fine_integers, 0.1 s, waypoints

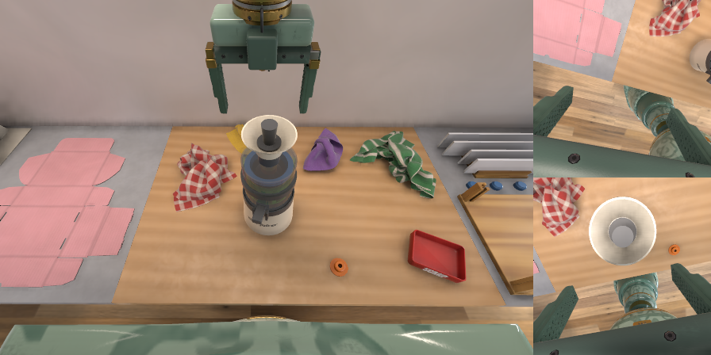R 412 4 439, 0 0 -100, 0 -100 0, 110. L 343 412 510, 2 -6 -100, 6 -100 6, 110. Base. Head 0 54. Camera 115 0 662, 58 0 -81, 0 -100 0
41160,430,43895,-31411,3,28,11000,34322,41189,50971,30791,988,243,11000,0,0,0,-16,9500

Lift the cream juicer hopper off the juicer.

41155,446,43890,-31414,3,18,11000,33756,42025,48746,29020,2878,755,11000,10,18,0,99,9486
